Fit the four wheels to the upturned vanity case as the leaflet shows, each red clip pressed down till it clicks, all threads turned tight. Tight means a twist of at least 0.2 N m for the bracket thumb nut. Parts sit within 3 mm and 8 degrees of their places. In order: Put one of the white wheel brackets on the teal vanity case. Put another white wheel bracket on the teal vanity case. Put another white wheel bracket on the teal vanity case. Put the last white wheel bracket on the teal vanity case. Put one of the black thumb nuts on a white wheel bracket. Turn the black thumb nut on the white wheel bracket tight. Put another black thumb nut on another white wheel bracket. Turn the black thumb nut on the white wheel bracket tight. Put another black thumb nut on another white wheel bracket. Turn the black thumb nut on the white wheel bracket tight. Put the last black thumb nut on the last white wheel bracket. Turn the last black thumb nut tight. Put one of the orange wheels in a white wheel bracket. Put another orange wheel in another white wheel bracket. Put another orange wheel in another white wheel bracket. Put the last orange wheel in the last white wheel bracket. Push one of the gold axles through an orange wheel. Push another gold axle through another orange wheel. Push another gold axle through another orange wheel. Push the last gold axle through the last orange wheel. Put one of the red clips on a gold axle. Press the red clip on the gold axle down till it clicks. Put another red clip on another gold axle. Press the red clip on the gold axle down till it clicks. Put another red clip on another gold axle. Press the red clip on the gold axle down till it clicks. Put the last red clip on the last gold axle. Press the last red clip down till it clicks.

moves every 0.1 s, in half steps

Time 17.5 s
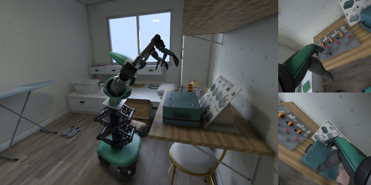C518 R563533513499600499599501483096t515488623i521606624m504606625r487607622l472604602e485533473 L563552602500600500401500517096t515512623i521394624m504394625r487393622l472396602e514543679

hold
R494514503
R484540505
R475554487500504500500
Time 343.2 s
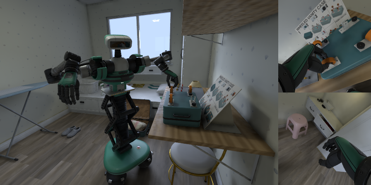C518 R423557399500600500507500400042t515518625i521575625m504576625r488576622l472578609e356537472 L565572496500600500404500528011t514468624i523442625m506441625r490457556l478458551e572517584

hold
Lt502485495i499506498m499507497
Lt501493498i500503499m500503499
Lt500501500i500499500m501500500
Lm500499500
Lt500502500i500498500m500498500
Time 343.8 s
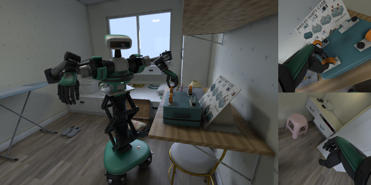C518 R422557399500600500507500400042t515518625i521575625m504576625r488576622l472578609e356537472 L565572496500600500404500528014t514469624i524441625m507440625r490457556l478458551e572518584

Lt500502500i500498500m500498500
Lt500504500i500496500m500496500
Lt500504500i500493500m500494500r500502504l501502502
Lt501503500l500501503
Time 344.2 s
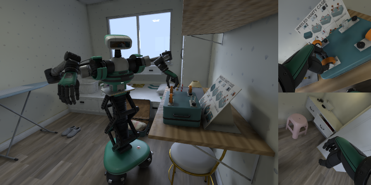C518 R423557399500600500507500400042t515518625i521575625m504576625r488576622l472578609e356537472 L565573496499600500404499528022t514473624i524436625m507436625r490458557l478459552e572518584

Lm500497500r500502507l500502506
hold
L500478500t500502500i500498500m500497500r500500504l500500503
L503450499i500498500r500500502l501500502e495478504
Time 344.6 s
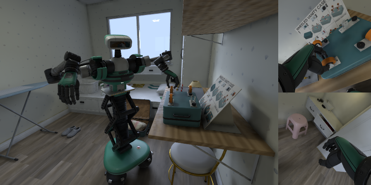C518 R423557399500600500507500400042t515518625i521575625m504576625r488576622l472578609e356537472 L565572496499600500404499528027t515474624i524432625m507433625r490460563l478461557e572517584

L525440496500506500500r500500502
L553444490500514500500r500500502
L573464496500524500500l500500501
L578484508498534499500
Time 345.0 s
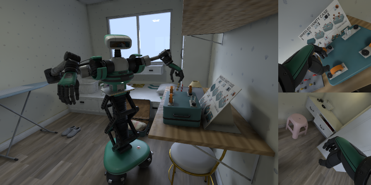C518 R422557399500600500507500400042t515518625i521575625m504576625r488576622l472578609e356537472 L575560495499600500407499537031t515476624i524431625m507430625r490460566l479461559e572515589

L573500521498538499500
L566508529498538499500
L562514532498538499500
L560520535500538500500
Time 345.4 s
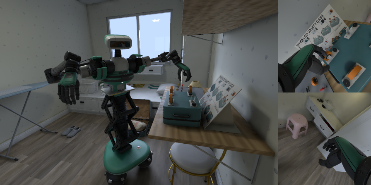C518 R423557399500600500507500400042t515518625i521575625m504576625r488576622l472578609e356537472 L590561500499600500422500562031t515476624i524430625m507430625r490460566l479461559e571522602

L558524536500538500500
L557526538498538499500
L555528541498538499500
L551530544501538498500
